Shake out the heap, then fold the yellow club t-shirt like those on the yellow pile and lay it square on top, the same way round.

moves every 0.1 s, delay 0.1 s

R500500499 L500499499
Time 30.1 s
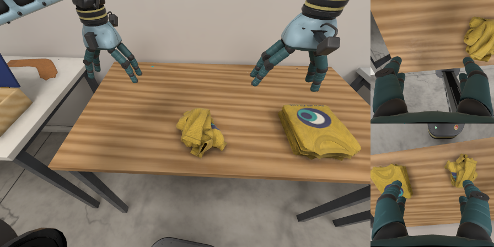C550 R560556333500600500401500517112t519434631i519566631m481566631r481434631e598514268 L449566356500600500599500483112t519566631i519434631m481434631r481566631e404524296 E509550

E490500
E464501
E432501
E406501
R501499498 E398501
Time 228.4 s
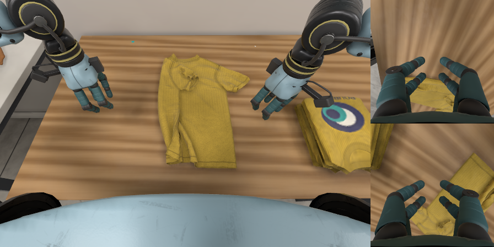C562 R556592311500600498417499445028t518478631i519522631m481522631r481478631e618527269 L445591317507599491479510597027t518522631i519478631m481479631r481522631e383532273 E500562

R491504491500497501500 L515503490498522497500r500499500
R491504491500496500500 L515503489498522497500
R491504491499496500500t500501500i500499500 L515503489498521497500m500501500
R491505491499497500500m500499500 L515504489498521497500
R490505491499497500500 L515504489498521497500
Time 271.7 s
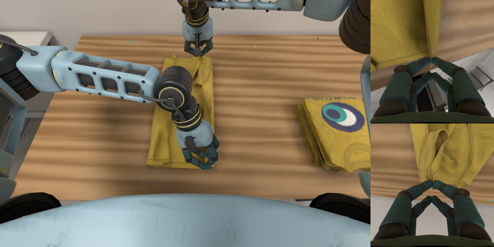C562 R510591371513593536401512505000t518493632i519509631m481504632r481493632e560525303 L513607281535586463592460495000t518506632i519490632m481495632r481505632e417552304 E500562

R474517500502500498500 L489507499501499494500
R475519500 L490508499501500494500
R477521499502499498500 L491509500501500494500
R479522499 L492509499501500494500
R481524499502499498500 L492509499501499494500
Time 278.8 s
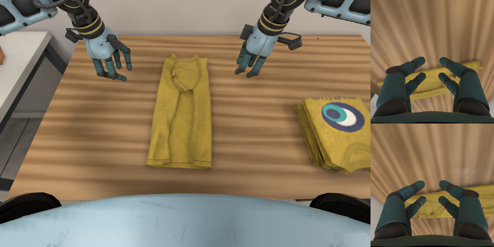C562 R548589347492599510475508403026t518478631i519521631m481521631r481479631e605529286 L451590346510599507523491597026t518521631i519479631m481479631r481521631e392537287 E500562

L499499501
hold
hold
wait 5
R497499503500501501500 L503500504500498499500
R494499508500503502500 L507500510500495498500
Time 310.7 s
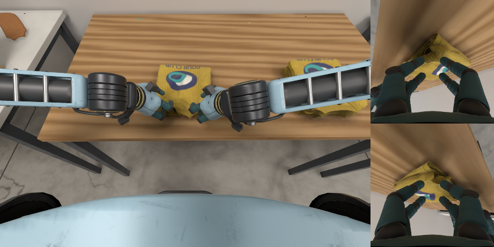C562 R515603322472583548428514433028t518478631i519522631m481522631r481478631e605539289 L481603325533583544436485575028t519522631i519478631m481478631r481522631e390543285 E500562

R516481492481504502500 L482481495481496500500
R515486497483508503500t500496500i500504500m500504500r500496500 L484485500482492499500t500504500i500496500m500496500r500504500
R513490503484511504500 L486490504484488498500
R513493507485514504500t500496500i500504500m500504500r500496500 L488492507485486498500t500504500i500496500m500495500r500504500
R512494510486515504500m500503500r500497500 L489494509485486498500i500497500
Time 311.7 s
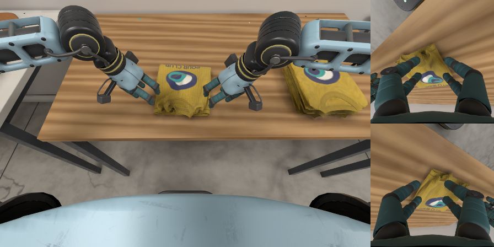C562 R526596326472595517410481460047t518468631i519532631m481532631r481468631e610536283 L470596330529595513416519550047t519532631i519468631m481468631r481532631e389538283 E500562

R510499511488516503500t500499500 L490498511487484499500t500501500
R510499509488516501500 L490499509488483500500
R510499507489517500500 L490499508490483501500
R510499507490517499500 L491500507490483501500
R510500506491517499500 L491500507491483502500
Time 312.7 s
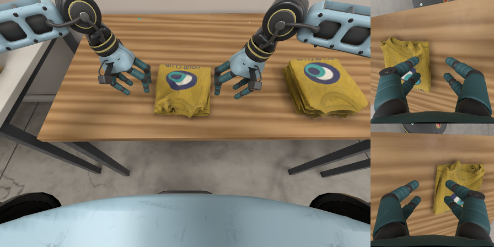C562 R533596332474596502404474505049t518467631i519532631m481533631r481468631e609537285 L463596336526597499404526507049t519533631i519467631m481467631r481533631e391538286 E500562

hold
hold
R499499498502501499500t500501500i500498500m500498500r500502500 L501500499501499500500t500499500i500502500m500502500r500498500
R497499498504501498500i500499500m500499500r500501500 L502500498503499501500i500501500m500501500r500499500
R494500498506501497500t500506499i500490499m500491499r500509499 L504501498506499502500t500494499i500509498m500510498r500490498
R492502498508501497500t500505500i500495500m500495500r500505500 L506502497508499503500t500495500i500505500m500505500r500495500
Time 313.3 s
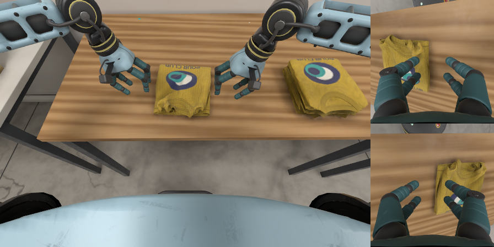C562 R533596332475597504403475505048t518468631i519532631m481532631r481468631e608536285 L464596336525597501403525505048t519532631i519468631m481468631r481532631e391538286 E500562

R489504498510502496500t500506499i500491498m500491498r500509498 L508504497510498503500t500495499i500508498m500509498r500492498
R487506498511502496500t500514497i500480494m500480494r500520494 L511505496512497503500t500487497i500519495m500519495r500481495
R485508497512502495500t500503499i500494499m500495499r500505499e490492508 L513507496513497503500t500497499i500505499m500505499r500495499
R483510497512502495500t500510498i500485496m500486497r500514497e488498511 L514509496513497503500t500490498i500514496m500515496r500485496
R483511496511502495500t500499501i500502502m500502502r500498502e489525514 L513511496512498503500t500501502i500498502m500499502r500501502
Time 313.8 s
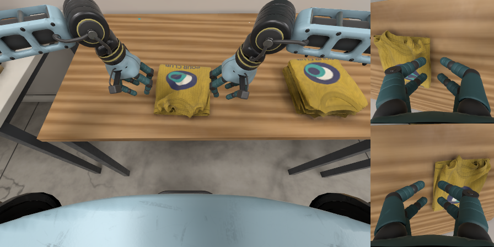C562 R528598332482597518402480505020t518479629i519516628m481516628r481484628e605534288 L467598335520597516402520506022t519521629i519483628m481483629r481517628e392537287 E500562

R482511496511501496500t500507499i500491498m500491498r500509498e491564514 L513511496511498503500t500493499i500510498m500511497r500490497e507498507
R484511498510502497500t500497501i500505502m500504502r500496502e489588510 L513512496510498503500t500502502i500496503m500496503r500504503e509497509
R485513500509503498500t500499502i500507503m500506503r500494503e483586505 L516514496509498502500t500501501i500495502m500493502r500506502
R486517500508504498500t500497502m500508503r500492503e478571502 L517518496507499502500i500492503m500491503
R486521499e480550500 L516523496r500506502e513512513
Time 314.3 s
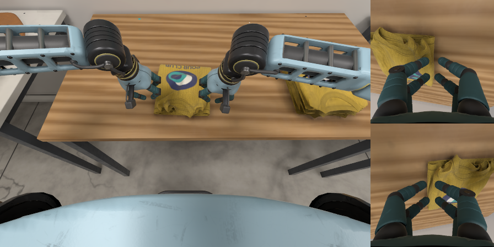C562 R521603331487594531401485504020t518480630i519516630m481516630r481484630e600562292 L473603335516594530401515505020t519520631i519483630m481484630r481516630e395537290 E500562

R488523499e485534499 L513524497e510522511
R492522499i500501500 L508523498501499500500e504527507
R496518499 L504518499
hold
hold
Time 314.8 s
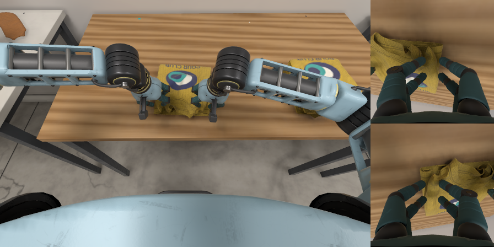C562 R517611332489593535401486506024t518480631i519520631m481520631r481480631e596571291 L477612334515593533401514505024t519520631i519480631m481480631r481520631e398544293 E500562

hold
hold
hold
R500501499 L500501499500501500500
R501502499 L499503499
R503502499 L497503499
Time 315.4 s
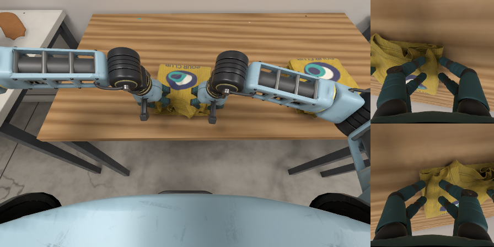C562 R517612332489593535401486506024t518480631i519520631m481520631r481480631e596571291 L477613334515593533401514505024t519520631i519480631m481480631r481520631e398545293 E500562

R505501499 L495503499
R507501498 L492502498
R508501498 L490501498501500500500
R508501498 L490500498
R507501498 L491500499
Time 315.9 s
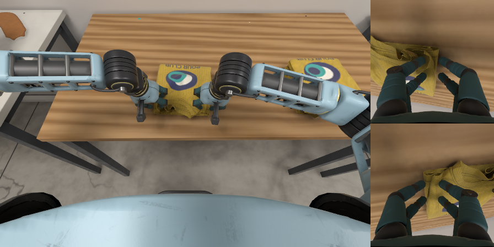C562 R520613331489593535401486506024t518480631i519520631m481520631r481480631e598571289 L474614334515593534401514506024t519520631i519480631m481480631r481520631e395545291 E500562

R506500499 L492500499
R505500499 L494500499
L496499499
R502500499
L499499499
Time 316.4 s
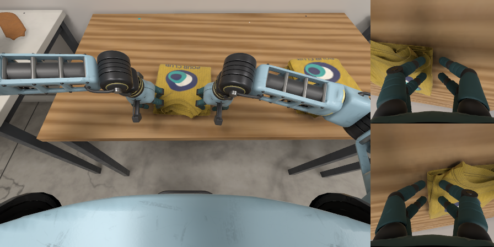C562 R522613331489593535401486506024t518480631i519520631m481520631r481480631e600571288 L472614334515593534401514506024t519520631i519480631m481480631r481520631e394545289 E500562

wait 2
R501499499 L500499499m500499500
R502495500499499500500 L499496500498500500500
R504492501497499501500t500499500i500501500m500502500r500498500 L497492502496501500500t500501500i500499500m500498500r500501500
R505489503494499502500 L497489504494501499500
R505489505492498503500t500496500i500503500m500504500r500496500 L497489506492501498500t500503500i500497500m500497500r500503500
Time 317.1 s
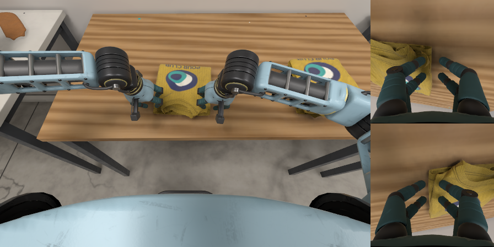C562 R523611332488594532401485505025t518479631i519521631m481521631r481479631e601570288 L471612334515594530401514506025t519521631i519479631m481479631r481521631e393545289 E500562

R503492507491498503500t500497500 L500491507490501497500i500497500r500503500
R501495508490498504500t500495500i500505500m500504500r500496500 L503495507489502497500t500505500i500495500m500496500r500505500
R498498508489498504500t500497500 L506497507488503496500
R497500508488498505500t500496500i500504500m500504500r500496500 L508499507488503496500t500504500i500496500m500496500r500504500
R495501508488497505500 L509500508488502496500m500497500
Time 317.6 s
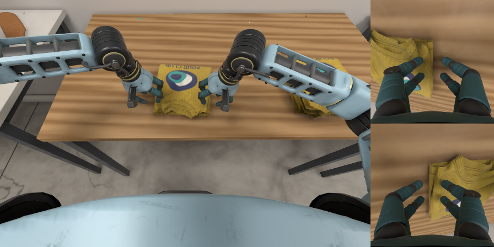C562 R523610335482597518402481505036t518474631i519526631m481525631r481475631e599569290 L472610337520597515402519506036t519526631i519474631m481475631r481526631e396545291 E500562

R495503508488497505500 L510502507488502497500
R495508507489497504500 L511507506489502497500
R495512506490498503500 L510512505490502498500
R496515503 L507515503493502498500
R498515501 L503515501
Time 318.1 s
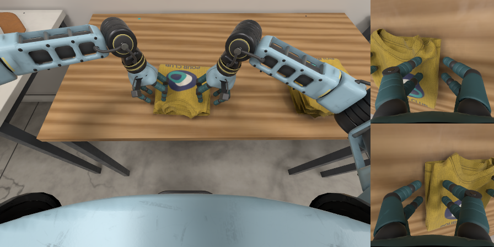C562 R520613337477597502403476505039t518472631i519527631m481528631r481472631e595570292 L476613339524597499403524505038t519527631i519473631m481473631r481527631e401547296 E500562

L501510500
R500505499
R500502499
hold
hold
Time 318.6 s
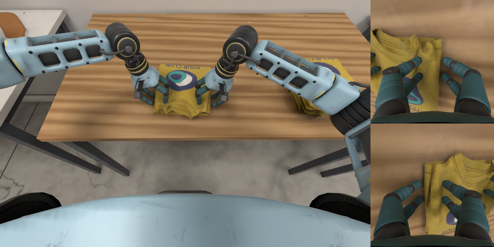C562 R520616337476597502403476505039t518472631i519527631m481528631r481472631e595571292 L476616340524597498403524506038t519527631i519473631m481473631r481527631e402549296 E500562

hold
R500500499500500501500 L500500499
R500502499 L500501499501499501500
L500502499
hold
hold
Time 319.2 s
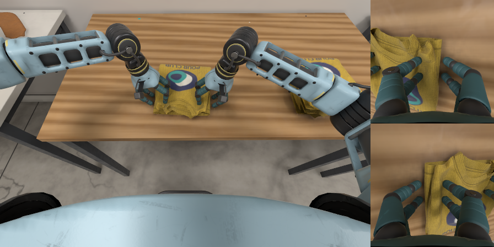C562 R520617337475597501403475505039t518472631i519527631m481528631r481472631e595572291 L476617340524597499403524505038t519527631i519473631m481473631r481527631e402549296 E500562

R500500499
R499501499500500501500 L501500499500500499500
R499501500500500502500 L502501499500500497500
R498501500500500504500t500505500i500494500m500495500r500505500 L502501499500500496500t500496500i500505500m500505500r500494500
R497501500500500505500 L503501499500500495500
R497501500500500506500 L503501499500500494500t500496500i500505500m500505500
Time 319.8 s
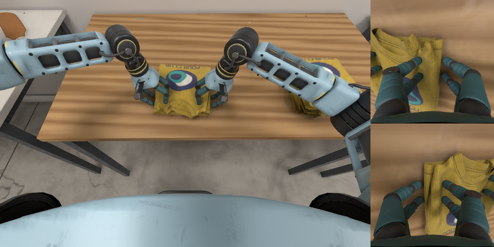C562 R520617338473596501404473505032t518475631i519524631m481525631r481475631e596572291 L477617340527596499404527505033t519525631i519475631m481475631r481524631e401549296 E500562

R497500499500500507500t500505500i500494500m500495500r500505500 L503500499500500493500t500496500i500505500m500505500r500495500
R497500499500500508500t500505500i500494500m500495500r500505500 L503500499500500492500t500496500i500505500m500505500r500494500
R497500499500500510500t500505500i500494500m500495500r500505500 L503501499499500491500t500496500i500505500m500505500
R497500499501500511500t500505500i500494500m500495500r500505500 L503501499499500489500t500496500i500505500m500505500r500495500
R498500499501500513500t500505500i500494500m500495500r500505500 L503500499499500487500t500496501i500505500m500505500r500494500
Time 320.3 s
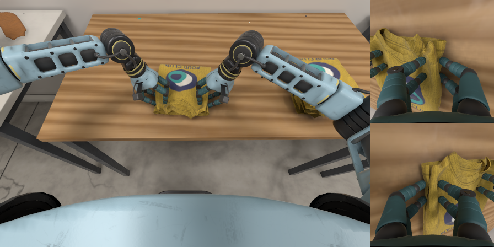C562 R518617338462592502408462505018t518482631i519517631m481519631r481482631e598574288 L478617340537593498407537505021t519519631i519482631m481482631r481517631e399552294 E500562

R497500499501500513500t500505500i500494500m500495500r500505500 L502500499500500487500t500496501i500505500m500505500
R498500499501500510500t500505500i500494499m500495500r500505500 L502500499500500489500t500496500i500505500m500505500r500494500
R498499499500500507500t500505500i500494499m500495500r500505500 Lt500495500i500506500m500505500r500494500
Rt500505500i500494499m500495500r500505500 L502499499500500496500t500494500i500506500m500505500r500494500
R499500500500500502500t500505500i500494500m500494500r500505500 Li500506500m500506500r500494500
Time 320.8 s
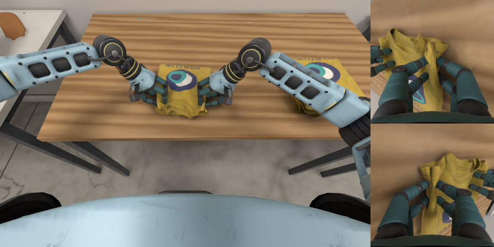C562 R517617338450587502413450505006t518488631i519511632m481513631r481487631e601576285 L479617340549587498413549504010t519513631i519487632m481487632r481511632e396555291 E500562

Rt500506500i500494500m500494500r500505500 L501500499t500494499i500507499m500506499r500493499
Rt500507499i500493499m500494499r500506500 Lt500493499i500508499m500507499r500492499
Rt500502499i500497498m500493499r500506499 Lt500493499i500504498m500508498r500491498
Rm500492499r500507499 Lt500493497i500513495m500512495r500488495
Rm500494499r500508499 Lt500482491i500529485m500529485r500473485
R499501499t500513494i500480491m500482491r500517492 Lt500474483i500541472m500541472r500462471
Rt500523489i500467481m500469480r500530481 L501501499t500472482i500543468m500543468r500459467
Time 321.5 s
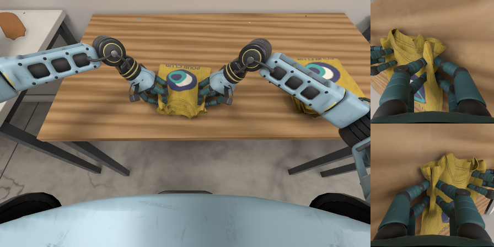C562 R517617338450586502414450504004t518490632i519511632m481511633r481491633e601576285 L480617340550587498413550504004t519509631i519489633m481488633r481507632e396555291 E500562

Rt500529482i500458469m500459468r500539468 Li500542469r500460469
R500500499r500539470 Lr500460469
hold
Rm500460469r500538470
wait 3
R500496499 L500496499
R500492499 L500492500
R500485500501501499500 L501485501
R499479501502502499500 L501480501502499500500
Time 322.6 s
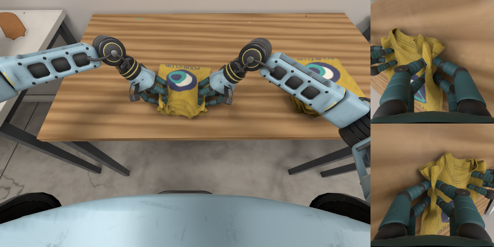C562 R517616338450586502414450505002t518492631i519510632m481510633r481492632e601576285 L480616340550587498413550504003t519508631i519489632m481488633r481507632e396554291 E500562

R500474502504502499500 L501474502504498500500
R500471503506503500500 L500471503505497500500
R500470506507504500500 L500470505507497500500
R500470507507504500500 L501470507507496500500
R500473509507504500500 L501472509507496500500
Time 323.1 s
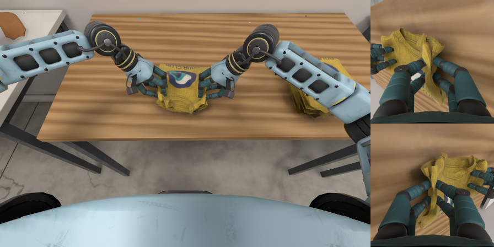C562 R517605340451586510414450505002t518492631i519510632m481510633r481492632e602572286 L480605341550587504413550505003t519508631i519489632m481488633r481507632e394550290 E500562

R500475509507504500500 L501475509507496500500
R500480508506503500500 L501480509506497500500
R501484507505503500500 L501485507505498500500
L500490504
R500495502
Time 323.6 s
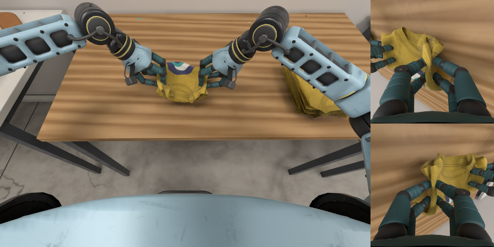C562 R517597343452585519414450505002t518492631i519510632m481510633r481492632e602569287 L480597345549586514413549505003t519508631i519489632m481488633r481507632e394547289 E500562

R500498500
hold
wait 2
R500495501501500500500 L501495502501499499500
R500489504502501500500 L501490505
R500481508503502499500 L501481509503498499500
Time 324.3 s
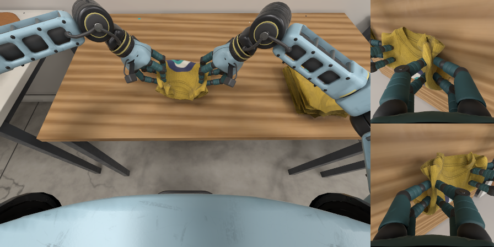C562 R517595344452585521414450505002t518492631i519510632m481510633r481492632e602569287 L480595347550585515413550505003t519508631i519489632m481488633r481507632e394547289 E500562

R501475512504502499500 L500475511504498500500
R501469515505503499500 L500469514505497500500
R501465517505503500500 L501465516506496499500
R500462517505503500500 L501463518506497499500
R501462518505503500500 L501461518505497499500e508485506
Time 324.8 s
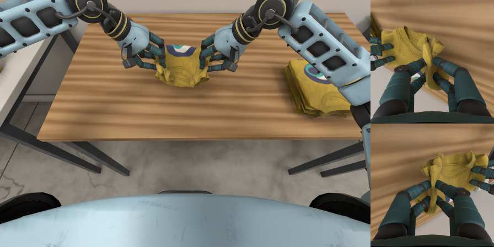C562 R517583351453584527413450505002t518492631i519510632m481510633r481492632e599564291 L481583353550584523414550504003t519508631i519489632m481488633r481506632e395543291 E500562

R501461518505503500500 L501461518505497500500e510483507
R501461517505502500500 L501461517505497500500
R501463514505502500500 L501463515504498500500
R500465512504502500500 L501465512504498500500
R500471509503502500500 L500471508504498500500
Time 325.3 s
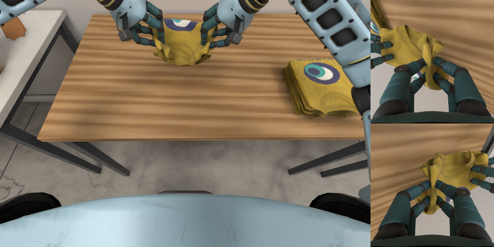C562 R518568358454582534413450504002t518492631i519510632m481510633r481492632e595558295 L481568360549582529414550504003t519508631i519489632m481488633r481506632e399537293 E500562

R500477506503502500500 L500477505
R500486502 L500486503
hold
L501497500
hold
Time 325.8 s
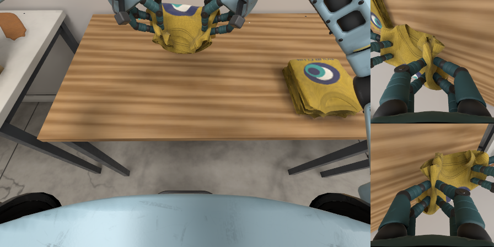C562 R518563360455581537413450505002t518492631i519510632m481510633r481492632e594555297 L481563362549581531414550504003t519508631i519489632m481488633r481506632e400535293 E500562

R500499499
hold
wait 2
B500497500
B500490500
R502499499 B499482501
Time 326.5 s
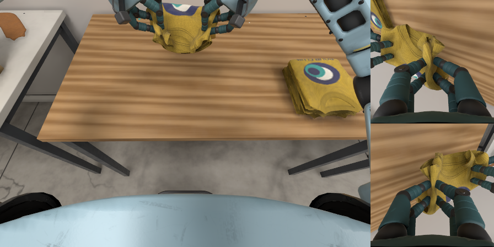C562 R518563360455582537413450505002t518492631i519510632m481510633r481492632e596555297 L481563362549581532414550504003t519508631i519489632m481488633r481506632e401535293 E500562

B499473501
B498465501
B498458501
B498452501
B498446502
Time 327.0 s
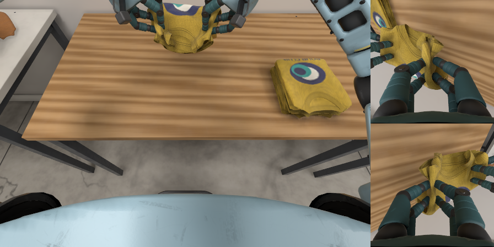C562 R518563360455581537413450505002t518492631i519510632m481510633r481492632e597555297 L481563362549581532414550504003t519508631i519489632m481488633r481506632e403535293 E500562

B498441502
B498437502
B497434502
B497432502
B497430502
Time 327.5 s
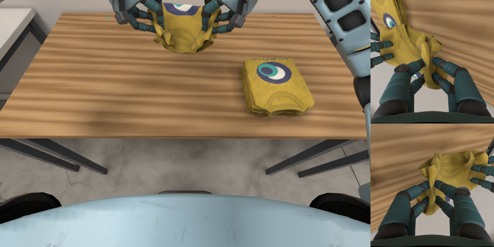C562 R518563360455581537413450505002t518492631i519510632m481510633r481492632e598555296 L481563362549581531414550504003t518508631i519489632m481488633r481506632e404535293 E500562

B497430502
B497431502
B497433502
B498435502
B498439502
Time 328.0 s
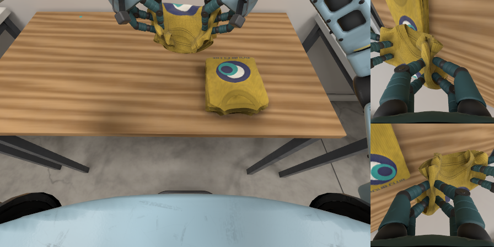C562 R518563360455581537414450505002t518492631i519510632m481510633r481492632e597555297 L481563362549581532413550504003t518508631i519489632m481488633r481506632e403535293 E500562

B498443502
B498449502
B498455501
B498462501
B499470501
